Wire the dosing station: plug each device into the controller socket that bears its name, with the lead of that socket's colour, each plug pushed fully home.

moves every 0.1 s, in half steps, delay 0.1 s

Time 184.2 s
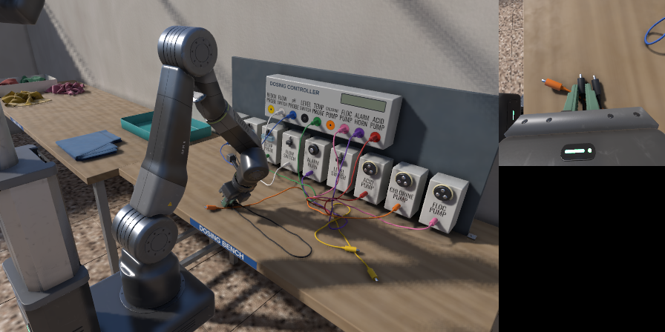C525 R480650494462582542574501567013e464521444

R496474498502504501500
R489462480506522507500
R488452462509540510500
R509440454507554509500
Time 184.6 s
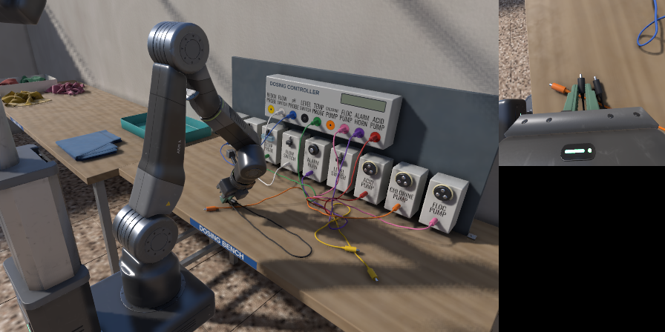C525 R479644492464580548581501558013e460518439

R540428458503560508500
R570416473498556504500
R590412488492550499500
R606418502490548498500
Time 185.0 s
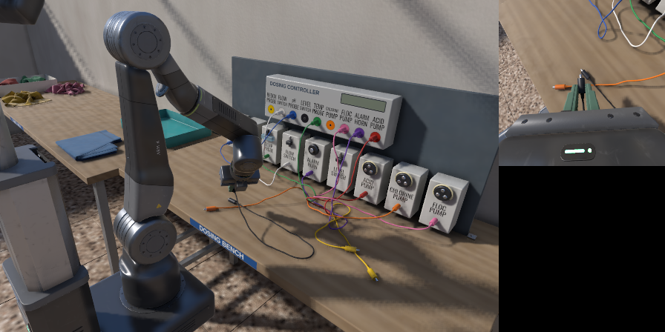C525 R492626484487579560599504515013e441513418

R618432509490550498500
R627456517492550499500
R632478528492548499500
R636496534493546501500
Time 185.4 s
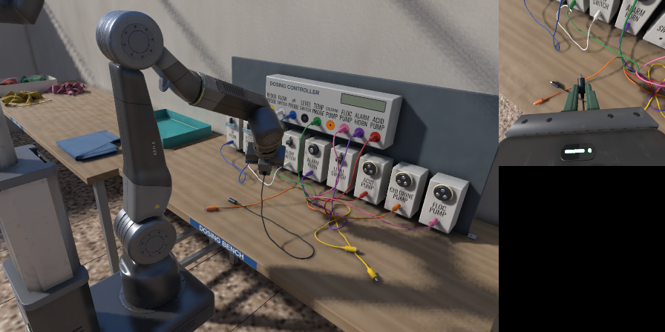C525 R515615486507582557598504483013e441513418

R635510536493546501500
R630520536489546500500
R624530535488546497500
R607562530496540494500
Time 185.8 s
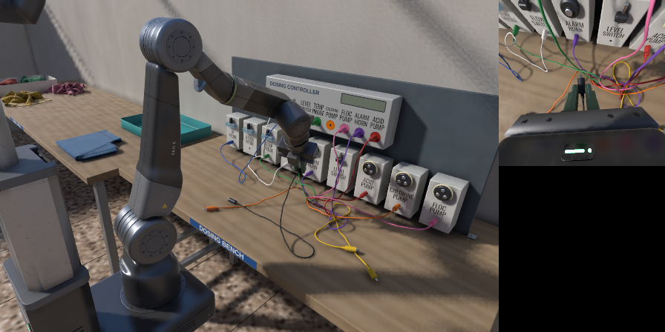C525 R544617494523586545587503450013e458516431

R587590526505534489500
R573590527509524489500
R563574531508516491500
R548546531
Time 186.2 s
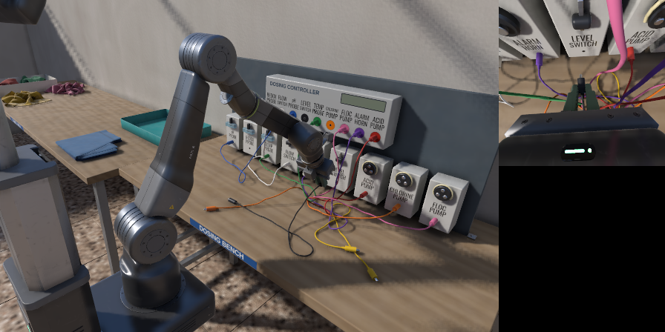C525 R565636500539582541572501431013e478526447

R531522530502502496500
R516506520
hold
R498500499500500500500
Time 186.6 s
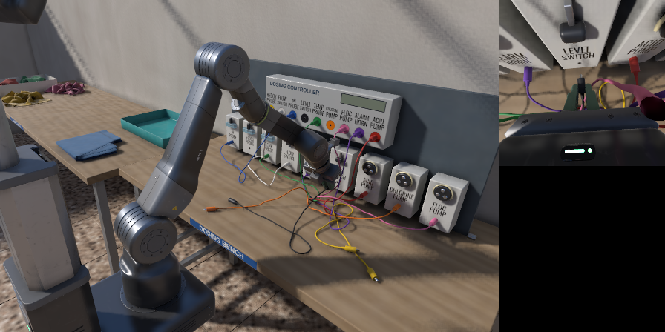C525 R569638505541581541571500430013e482529451

hold
hold
R505500509
R511500515
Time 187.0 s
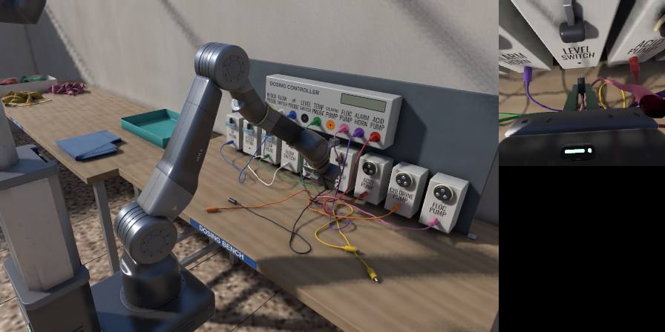C525 R570639505541581541571500430013e482530451

R514500517
R515498515
R512498514
R510498513
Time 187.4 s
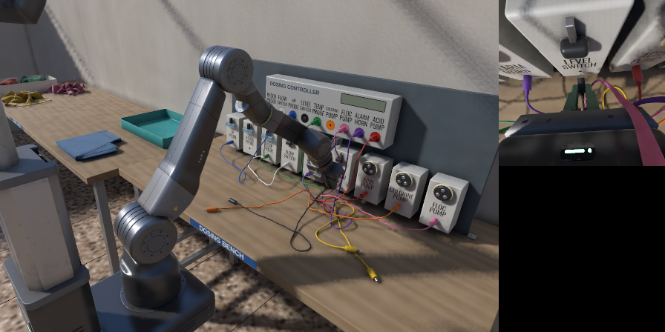C525 R573639509541582541571500430013e484532453

R512498512
R515496515
R520498519
R518498519
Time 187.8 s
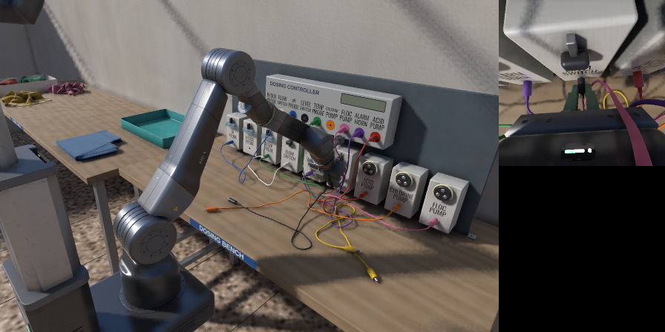C525 R575639511540582540571500430013e486533455

R513498514
hold
R513500514
hold
R512500514
R508500508
R501500503504500495517
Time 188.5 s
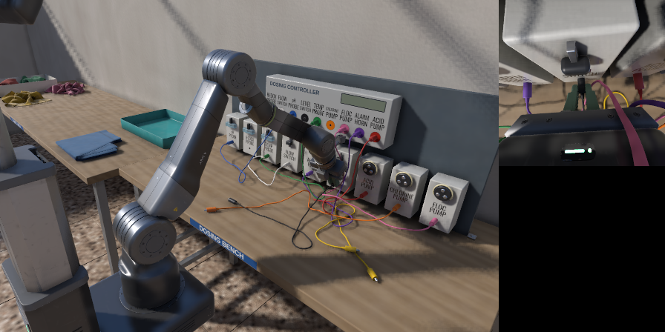C525 R575639511539583540571500430013e486534455

hold
R501500503
R501500503
hold
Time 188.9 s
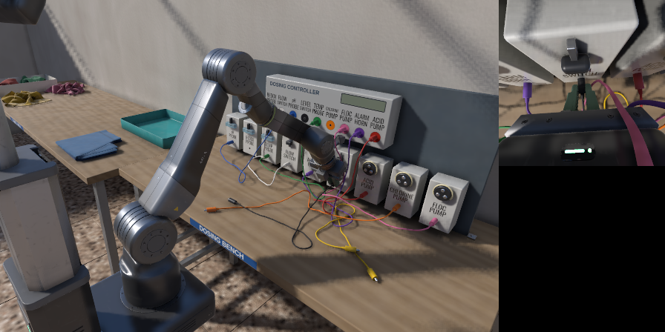C525 R575639511540582541571500430013e486533455

hold
hold
hold
hold
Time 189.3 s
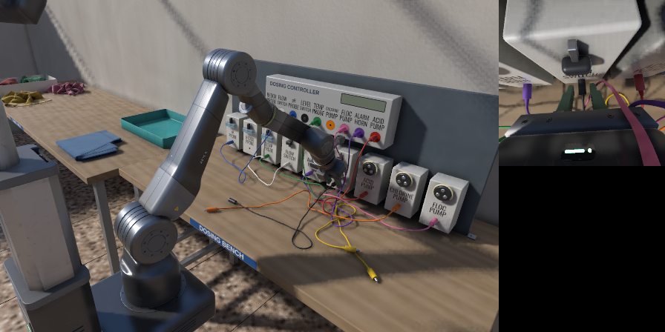C525 R575639511541582541571500430030e486533455

hold
R489490489
R479480478
R464468463
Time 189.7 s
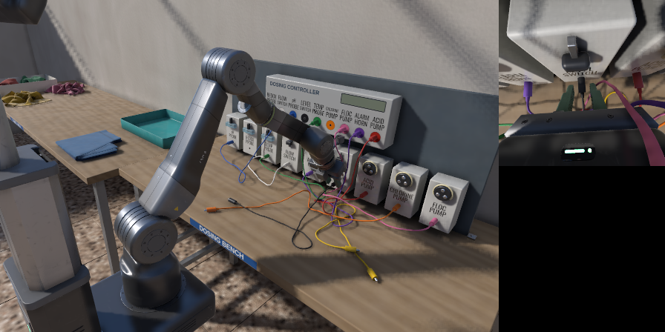C525 R574638510541581541571500430030e485533454

R451458451
R437446438
R428440430498496499500
R415440434496488500500
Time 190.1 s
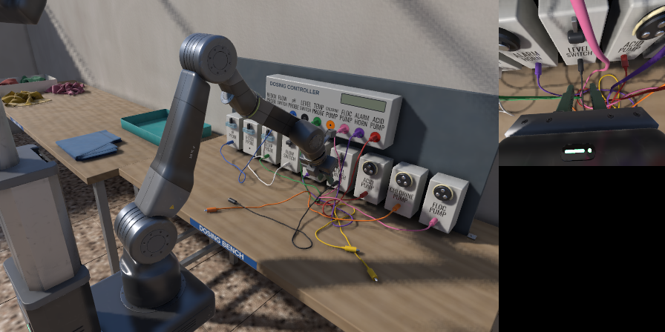C525 R563628498541581541571500430030e475524445

R404446444493474501500
R393454461491456501500
R381464473491440501500
R373478481491432501500
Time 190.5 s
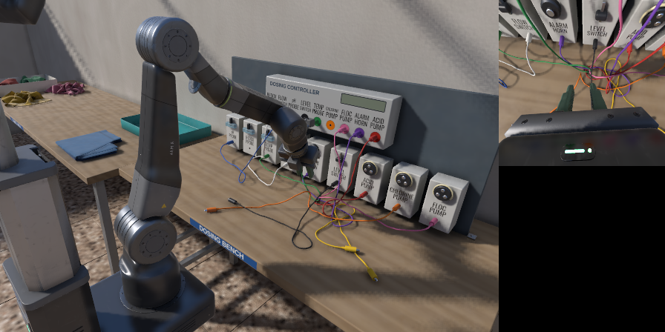C525 R541617488531583546586496449030e456516430

R371490482491430501500
R371502482493428501500
R373512483495426502500
R384526492495424502500
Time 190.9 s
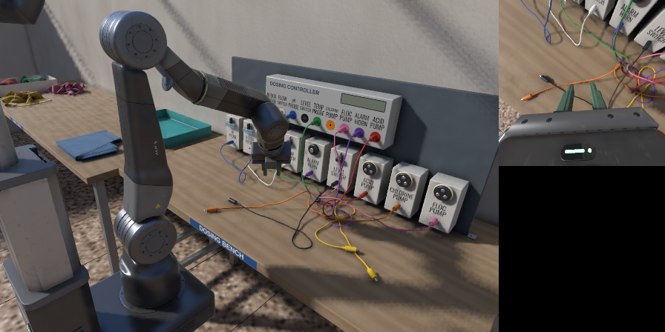C525 R514616483505586550600494499030e443513419

R398542504496426505500
R415564520498426506500
R433578535498428506500
R463576545499440508500
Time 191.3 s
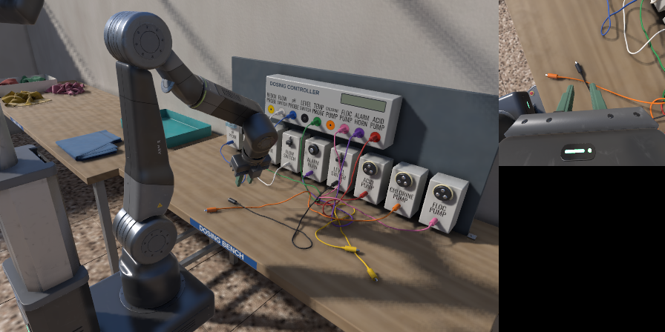C525 R493627485477587543585497552030e444513422

R490562548501454507500
R502546536502474505500
R498530521501488503500
R494514508
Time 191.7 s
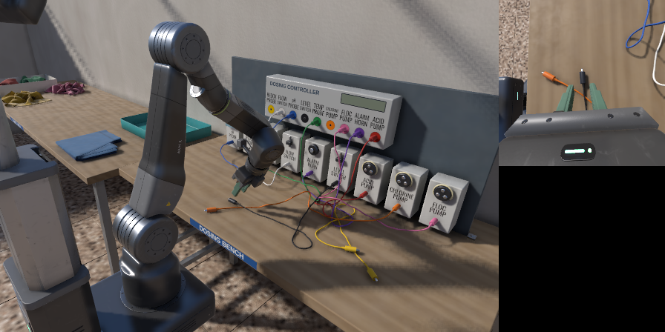C525 R490640494461586534567500575030e461519440

hold
hold
hold
hold
R497510503
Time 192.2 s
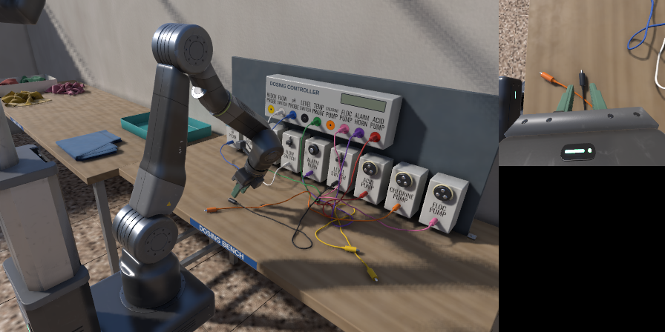C525 R490640495462586534566500575030e462519441

R493522506500502500500
R486536512
R480542516500502500500
R483538514
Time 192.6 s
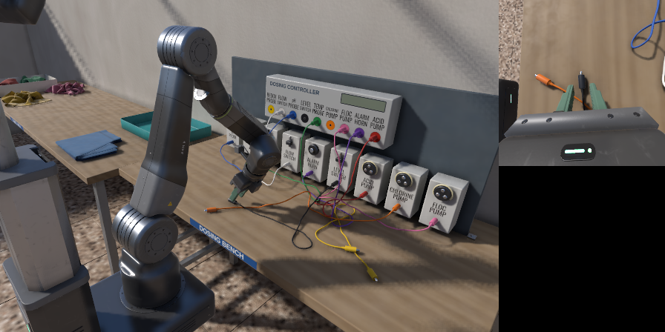C525 R487648497462586534567500574030e465521446

R488526508
R494512504
R497502501
hold
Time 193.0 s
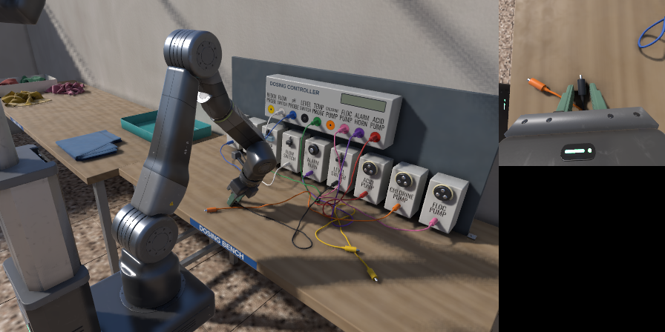C525 R486651499462586535568500574030e466522449

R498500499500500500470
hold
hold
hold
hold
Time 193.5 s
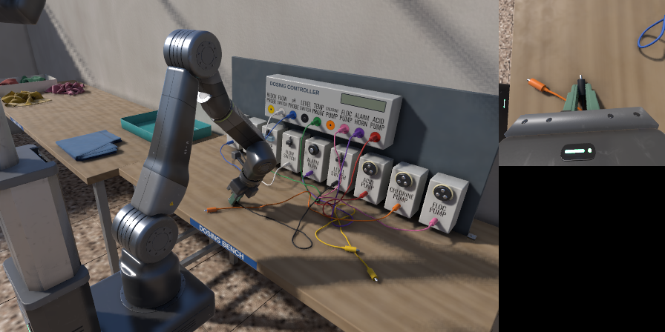C525 R486651499462586535568500574013e466522449

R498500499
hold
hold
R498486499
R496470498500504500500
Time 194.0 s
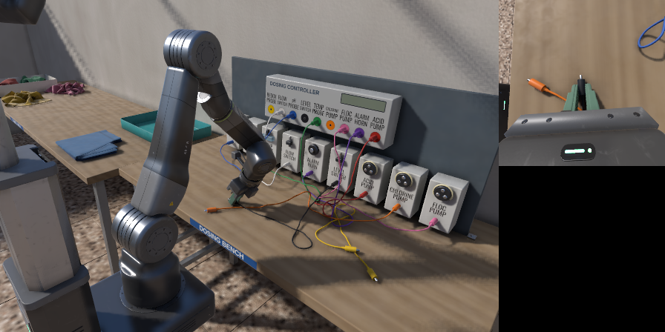C525 R486651499462586535568500574013e466522449

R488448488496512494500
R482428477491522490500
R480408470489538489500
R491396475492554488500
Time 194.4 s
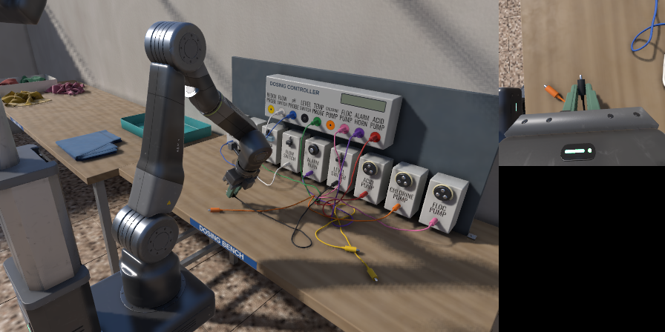C525 R484641496468588535574500567015e455517438

R522394500497558492500
R555398528500558500500
R579410549504558502500
R588420559504560500500
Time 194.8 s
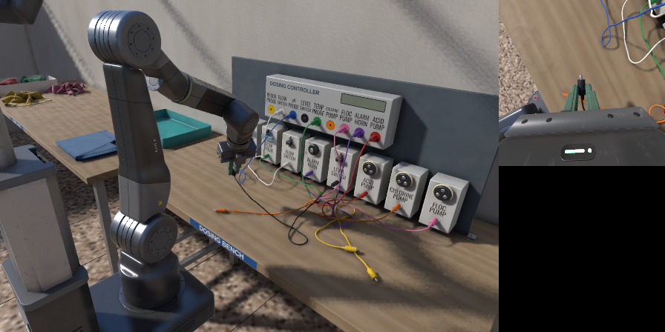C525 R488618496489591541595497532013e439513419

R589424562505560498500
R591428563507560499500
R593430563509560499500
R594434564509560499500
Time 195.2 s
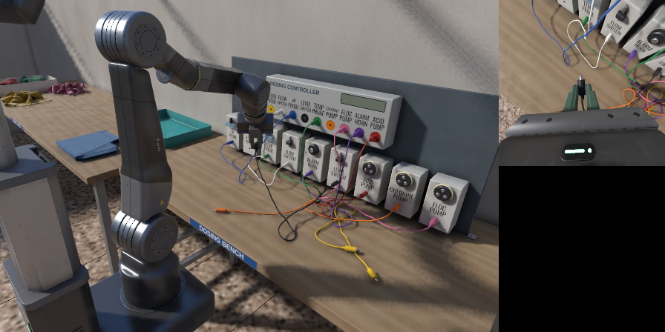C525 R508601509509589545599497487013e442513422

R594440564507560499500
R594452566508558497500
R582478563508552497500
R569504558507540499500
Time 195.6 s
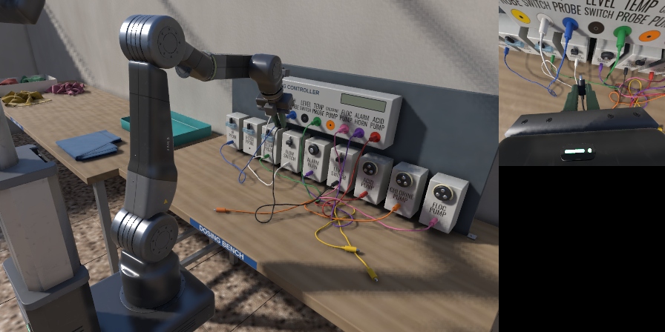C525 R528588523529587541584498446013e450515434

R549512543504524500500
R529506528502510501500
R512500512
hold
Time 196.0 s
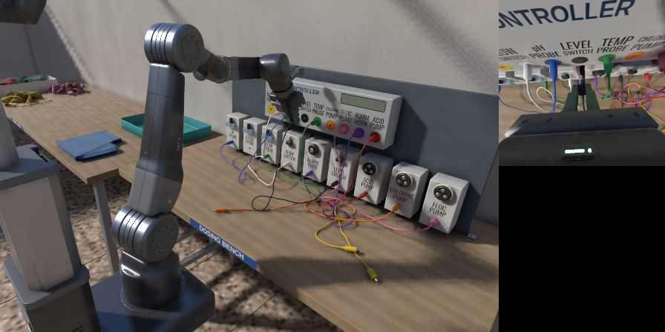C525 R540589534537585537571500430013e457520446

hold
hold
hold
hold
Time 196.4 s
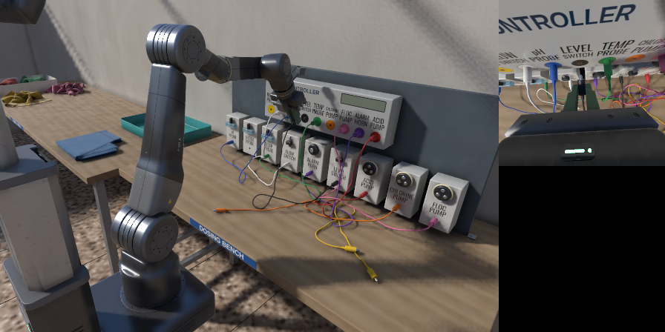C525 R540589534537585537571500430013e457520446

hold
R497498497
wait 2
R499498497
hold
R501498498
R507498505
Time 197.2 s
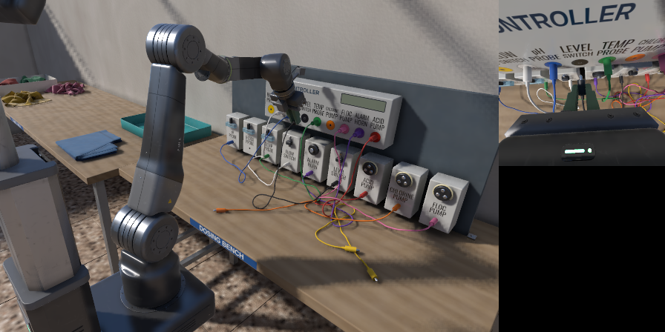C525 R540589534536585537571500430013e457520446

R512498512
R515498515
R515498515
R514498513
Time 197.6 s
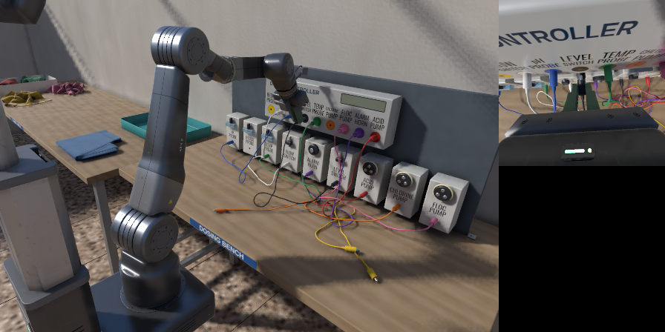C525 R543589537536586537571500430013e459521449

R511498511
R511498511
R513498514
R520500519
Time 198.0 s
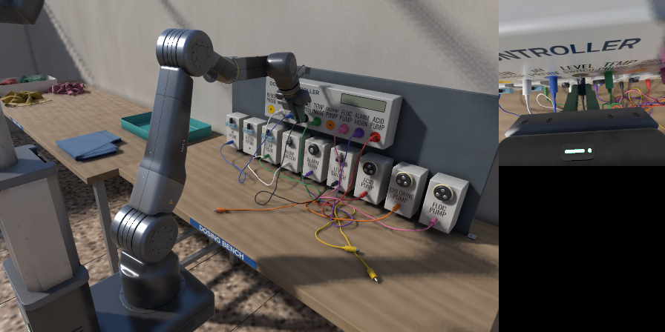C525 R545589538535586536571500430013e462523452

R522500525
R524500525
hold
hold
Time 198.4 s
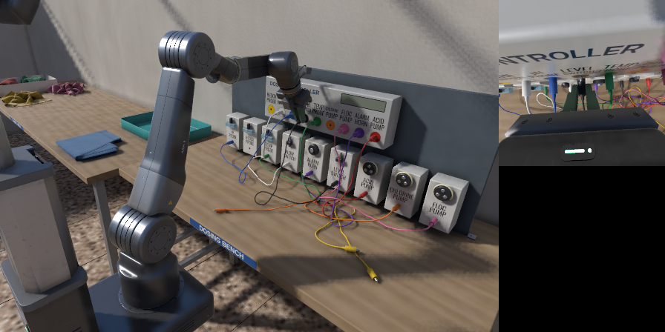C525 R546590539534587534571500430014e463524454

R518496519508500492500
R518494519
hold
hold
R521494522
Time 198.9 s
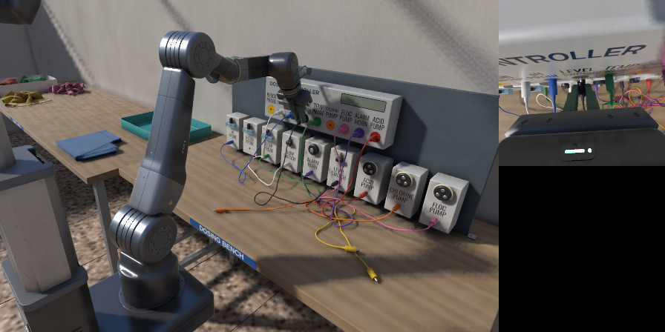C525 R546590539535587535571500430013e463524454

R524494525
R526494526
R523492523
R520490519
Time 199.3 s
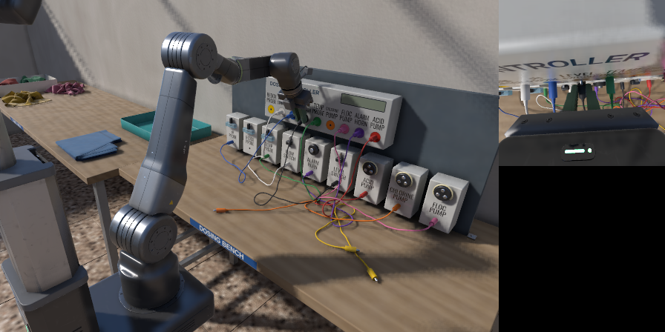C525 R547591540534587535571500430014e464525456

hold
hold
R509490510
R501490503
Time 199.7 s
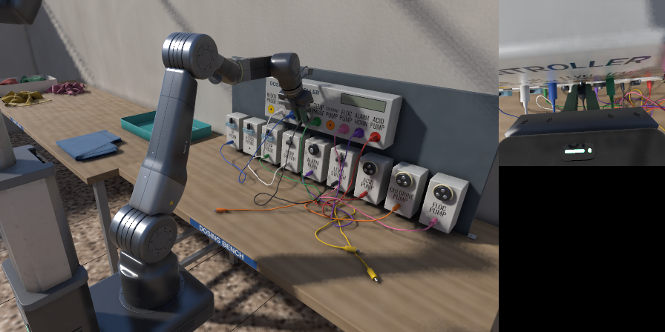C525 R547591541534587535571500430013e464525456

R500492500
hold
hold
R489494489
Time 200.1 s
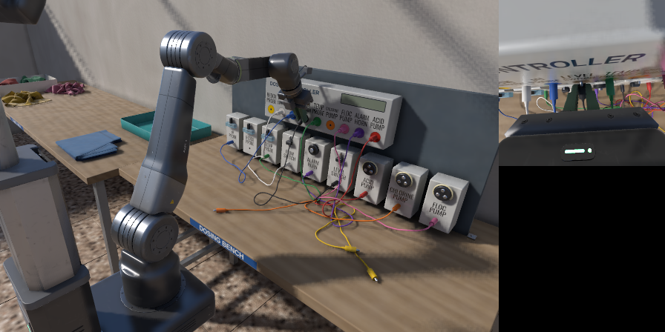C525 R547590541537585537571500430013e463523454

R480488481501498498500
R471458477502492496500
R467434475504484495500
R443446461502472496500
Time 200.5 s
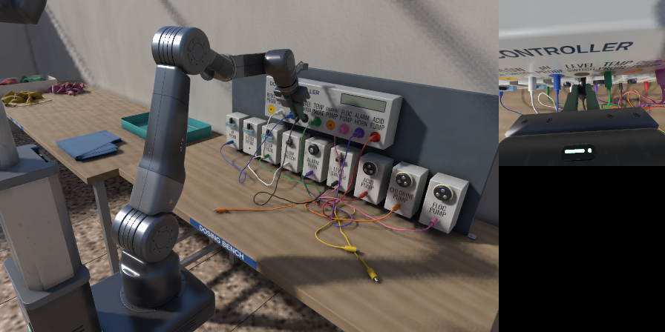C525 R543584537537584540574499433013e459521449

R419480446498460499500
R406520436495460502500
R403552433491462505500
R402570434490462504500
